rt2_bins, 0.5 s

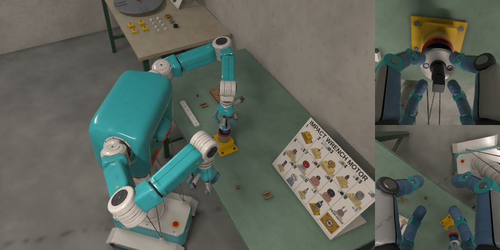R 397 -302 333, 0 0 -100, -56 83 0, 51, tips 0 -32 123, 33 0 123, 0 32 123, -33 0 123. L 389 169 162, 1 0 -100, 100 2 1, 44, tips 0 29 123, 29 0 123, 0 -29 123, -29 0 123. Base. Camera 539 -932 1329, -20 65 -73, 96 28 -2

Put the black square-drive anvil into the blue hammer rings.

0 128 128 128 128 128 128 151 128 128 128 128 128 128 128 128 128 128 128 128 130 138 176 128 128 128 165 128 128 128 128 128 128 128 128 128 128 128 128 128 128 128
